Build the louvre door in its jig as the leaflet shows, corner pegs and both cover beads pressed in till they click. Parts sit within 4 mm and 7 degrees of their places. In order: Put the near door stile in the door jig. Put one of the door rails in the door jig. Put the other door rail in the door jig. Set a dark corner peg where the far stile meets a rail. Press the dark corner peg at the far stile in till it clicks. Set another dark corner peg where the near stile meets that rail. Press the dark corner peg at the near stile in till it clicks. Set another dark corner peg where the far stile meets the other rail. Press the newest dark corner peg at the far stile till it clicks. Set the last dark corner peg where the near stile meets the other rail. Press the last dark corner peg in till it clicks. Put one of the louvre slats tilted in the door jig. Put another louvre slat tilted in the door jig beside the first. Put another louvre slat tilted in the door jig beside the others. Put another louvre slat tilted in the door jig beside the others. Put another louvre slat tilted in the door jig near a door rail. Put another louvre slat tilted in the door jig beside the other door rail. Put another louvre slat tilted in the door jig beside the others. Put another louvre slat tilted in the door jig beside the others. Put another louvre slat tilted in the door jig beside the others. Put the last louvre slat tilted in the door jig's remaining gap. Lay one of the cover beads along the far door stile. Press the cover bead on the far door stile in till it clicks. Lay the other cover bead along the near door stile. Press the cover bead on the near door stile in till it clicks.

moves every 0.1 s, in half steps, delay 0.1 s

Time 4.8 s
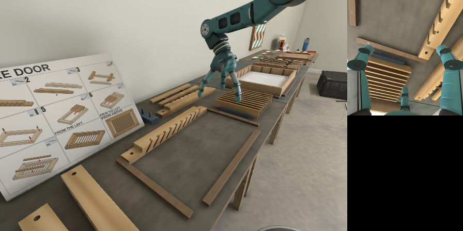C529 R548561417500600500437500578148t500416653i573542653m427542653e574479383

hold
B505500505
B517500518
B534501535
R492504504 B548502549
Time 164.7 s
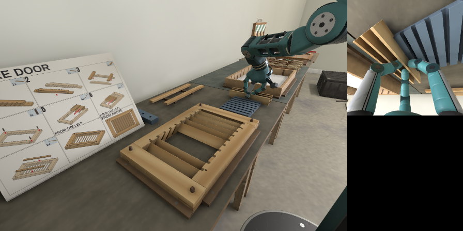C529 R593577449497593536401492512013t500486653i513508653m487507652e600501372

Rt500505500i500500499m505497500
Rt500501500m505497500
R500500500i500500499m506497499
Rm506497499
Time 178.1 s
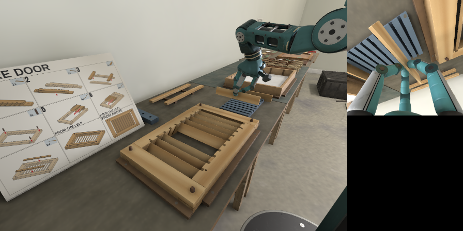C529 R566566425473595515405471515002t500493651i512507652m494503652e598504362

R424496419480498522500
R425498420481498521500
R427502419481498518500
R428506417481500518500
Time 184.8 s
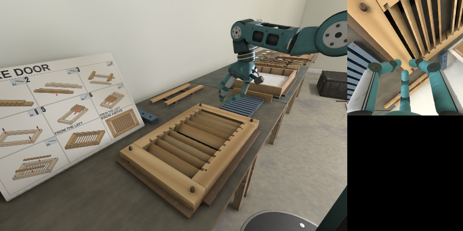C529 R552564411458591500411458520021t500481652i516509652m484509652e598505359

R574490577519500479500
R576492578519502479500
R576496578519502479500
R574500577519502479500
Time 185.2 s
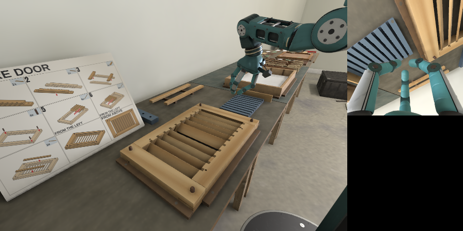C529 R570562429472595514406470515021t500481652i516509652m484509652e599503366

R575504575519502479500
R577512574518502481500
R577522574518500481500
R569534568517500482500
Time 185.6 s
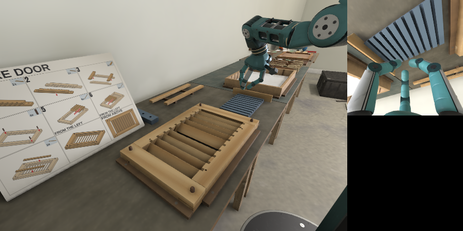C529 R587564445485596526403481513021t500481652i516509652m484509652e601501372

R561540559515502484500
R546538545514502488500
R530530529509500492500
R516518515505500497500
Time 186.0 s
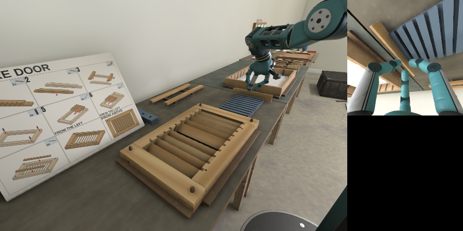C529 R598571457495594535401490512021t500481652i516509652m484509652e602498378

hold
R500502500
hold
hold
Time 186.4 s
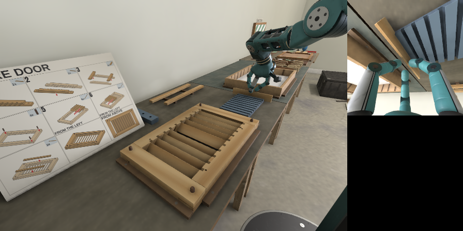C529 R600573458496593536401491512021t500481652i516509652m484509652e602497379

hold
R500508500
R500516500t500502500i498499500m502499500
R500520500501502498500t500505500i496498500m504498500
R500520500i496497500
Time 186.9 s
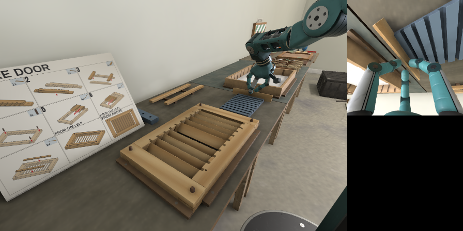C529 R600575458496593536401491512019t500482652i516509653m484509652e602497380

Rt500505500i496497500m504498500
Rt500505500i495497500m504498500
R500500500i500500499m504498500
Rt500499500i500500499m505497500
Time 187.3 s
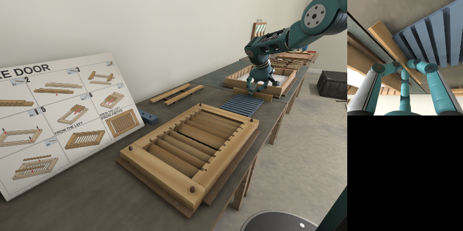C529 R600577458497593537401491513010t500488653i512507654m488507653e601496380

Rt500499500m505497500
Rm505497500
Rm506497499
Rt500506497i492495496m508496495
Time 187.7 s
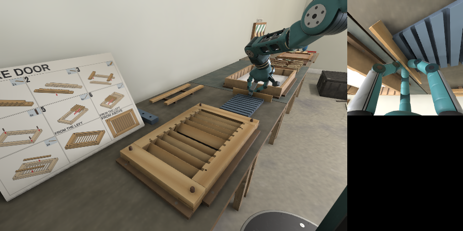C529 R600577458496593537401491513009t500488653i514508653m492505654e601496381

Rt500512494i485491491m514492490
Rt500515492i480488487m518490486
R500496500t500512493
R498486499
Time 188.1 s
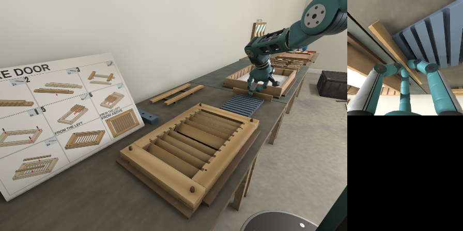C529 R600577458496593537401491513002t500493650i512507652m495503652e601496380

R492474497i481489489
R478464485496498502500
R465462470492498507500
R446470449487500513500i481489488
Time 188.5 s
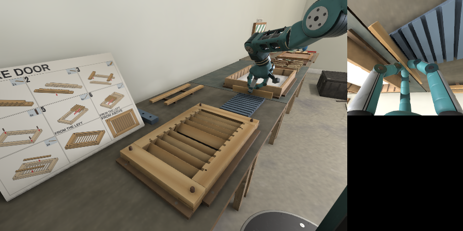C529 R598572457496593536401491513002t500493650i512507652m495503651e601498378

R429484428483500518500
R421490419481500521500
R418492417480498522500
R418492417480498522500
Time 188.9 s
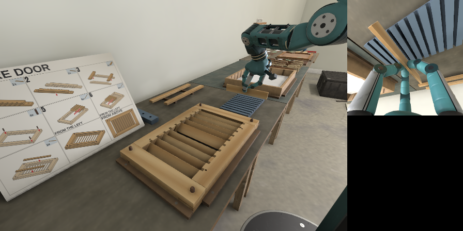C529 R582568441484596525403480514002t500493650i512507652m495503651e600502368

R418492417477498523500
R418492417477500523500
R418494417478500521500
R418498417480500522500
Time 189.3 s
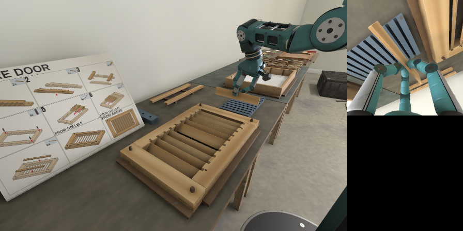C529 R565566424469595510407468518002t500493650i512507652m495503651e598504363

R419500415478498521500
R420502414478498521500
R422502415477500520500
R423504413476500517500
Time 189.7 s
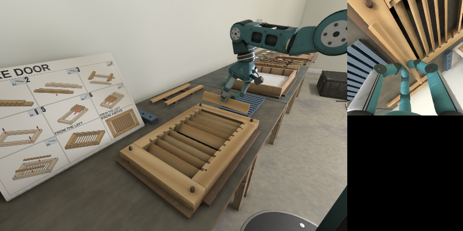C529 R548566406456590497412458522002t500493650i512507652m495503651e597505358

R426506410478500515500
R429508406476500514500
R434510406476500511500
R440518411477500510500
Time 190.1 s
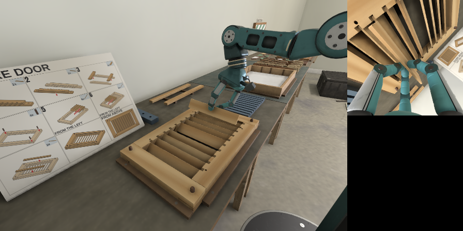C529 R533566387447583483417453529002t500493650i512507652m495503651e594506355

R448524420481500508500
R463524440486500504500
R477518464492500504500
R490510484
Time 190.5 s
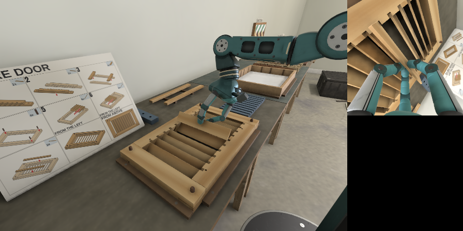C529 R523571372444579474418454534002t500493650i512507652m495503651e592505353

hold
R500502500
hold
hold
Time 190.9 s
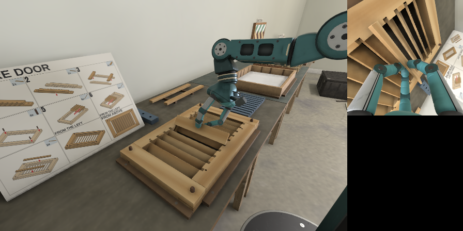C529 R522572371443578473419453535002t500493650i512507652m495503651e592505353

hold
hold
R505504507497504500500
R506510512493506502500
R504510511
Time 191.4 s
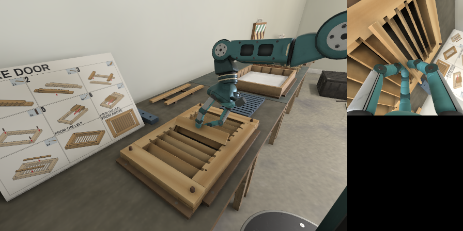C529 R523573372442577473420453538002t500493650i512507652m495503651e592505354

R501506508499500502500
R501504506503496502500
R502504504503494502500
R503504500
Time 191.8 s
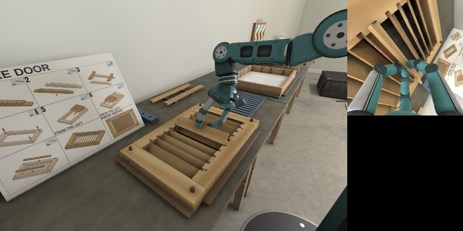C529 R523574374442576472420452537002t500493650i512507652m495503651e591505354

R500504497502500501500
R498506496499500502500
R497508495498500503500
hold
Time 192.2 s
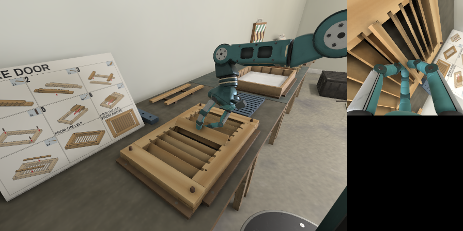C529 R523575373441575471421451536002t500493650i512507652m495503651e591505355

R498502499
hold
hold
R498498499t500509495i483490489m514492489
Rt500501498i491495494m505497495
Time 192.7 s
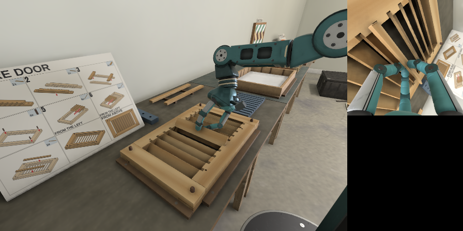C529 R523575373440575471421451536002t500493650i512507652m495503651e591505355

R498496496t500492501i500500499m494504500
R500496497t500489502i504502500m490506501
R502490501t500490503i504502501m489506502
R507484508m491505502
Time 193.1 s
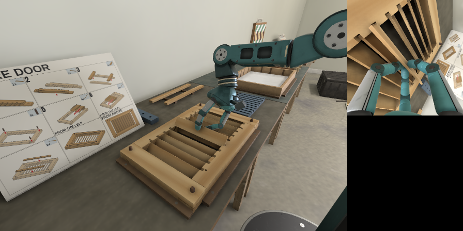C529 R522574372440575471421451536014t500484652i514508652m488507651e592505354

R508480509m497502501
R508482509t500501500
R505488507t500501500m501499500
Ri499500500
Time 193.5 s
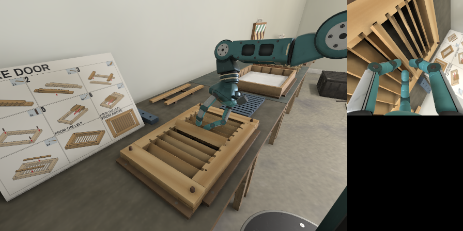C529 R524571374440575471421451536021t500481653i516509653m483510653e593505354

hold
hold
B504500496
B515500486
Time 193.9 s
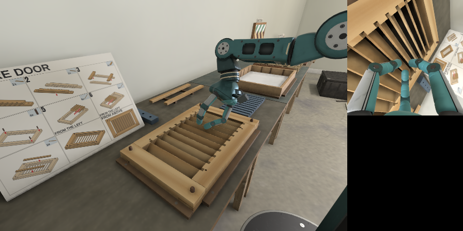C529 R524570374440575471421451536020t500482653i516509653m484509653e592505354

B531499471
B546498457
R489506504 B555497449
B558497447
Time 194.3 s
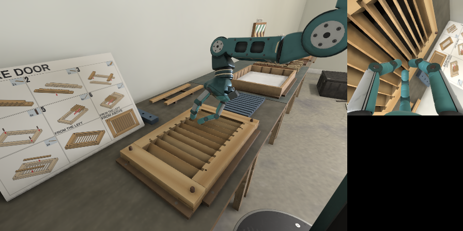C529 R516570386438575477425450543020t500482653i516509653m484509653e579505362

B556497449
B548498457
B535499469
B518500484
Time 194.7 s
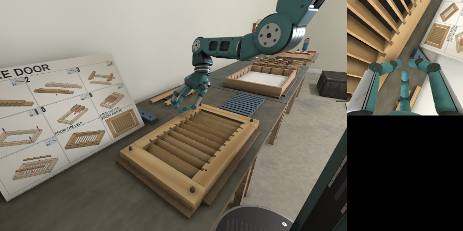C529 R503571406436575484430451552020t500482653i516509653m484509653e566505371

R505496494
R505496494
hold
hold
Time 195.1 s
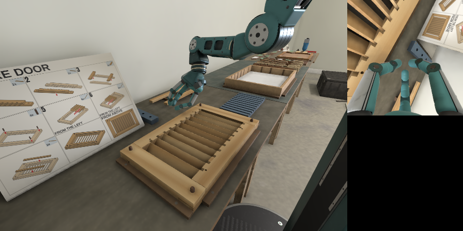C529 R501570410435575486432451554020t500482653i516509653m484509653e563505374

hold
R497498508501496498500t500499500i501500500
R497490513504490498500t500494500i506503500m495503500
R498478522508482496500t500488500i510506500m490506500
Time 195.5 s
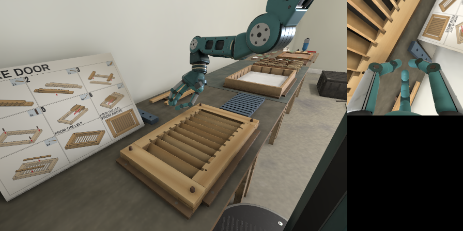C529 R501570411436575486431451553021t500481653i516509653m484509653e562505375

R498470532511474496500t500487500i511506500m489506500
R495464542512468494500
R494466546513466493500
R493466548516466492500i502501500
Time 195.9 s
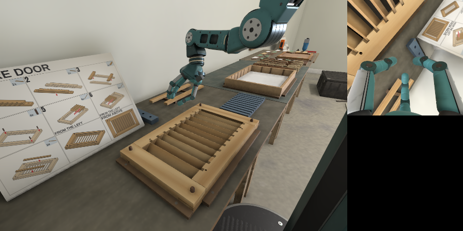C529 R501564417441578480421450535046t500468653i527515653m473515653e557501382

R495466547516464492500
R497466546515464494500
R497466546515464494500
R495468545516464492500
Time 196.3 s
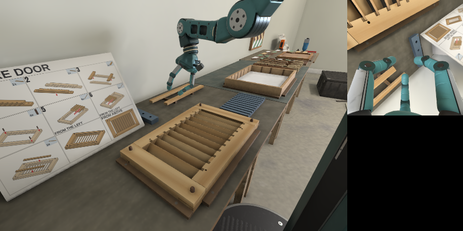C529 R500557427451583475413451508048t500467653i528516653m472516653e550495390

R494468546516464492500
R494470546518466494500
R494470546517466495500
R495470545515464494500
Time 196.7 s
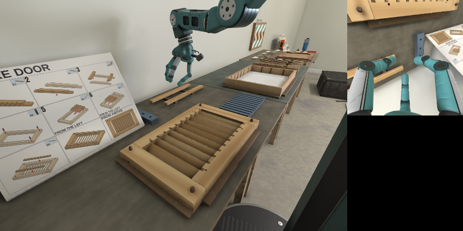C529 R499551437461588474412456480048t500467653i528516653m472516653e545488396

R495468545516464492500
R495470545516466492500
R494470546517466495500
R494470546517464495500
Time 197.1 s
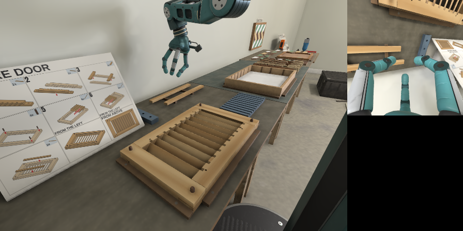C529 R499545446472593475419463454048t500467653i528516653m472516653e540482401

R494472546516464492500
R495472545516464492500
R495470545515464494500
R495470545517466495500
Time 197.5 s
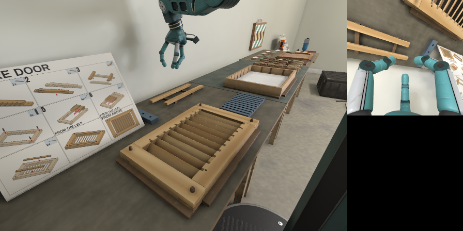C529 R498539455483596479433473431048t500467653i528516653m472516653e537476404

R494470546518466494500
R495472545516464492500
R494472546515464494500
R495472545515466494500
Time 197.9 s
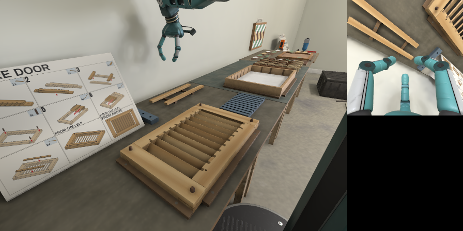C529 R497533465492599487452484414048t500467653i528516653m472516653e534471406

R495472545517466495500
R495474542515466494500
R496476537514470496500
R496482527511478496500
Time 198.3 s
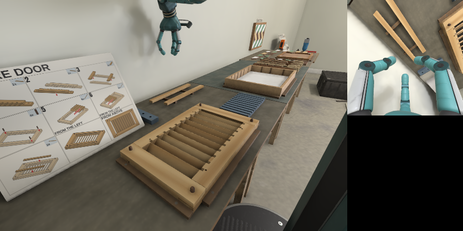C529 R496528474498600495474495404048t500467653i528516653m472516653e534468408

R499490517507486498500
R498494509
hold
hold
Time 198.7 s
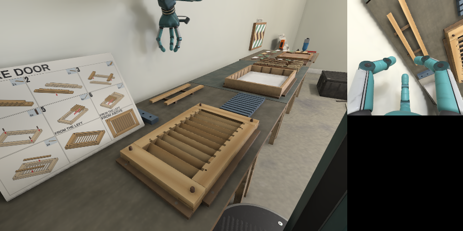C529 R496525478500600499482499402048t500467653i528516653m472516653e533467409

hold
R500504500
R500510500e501512498
R500522500e501524498
R500534497e501538498
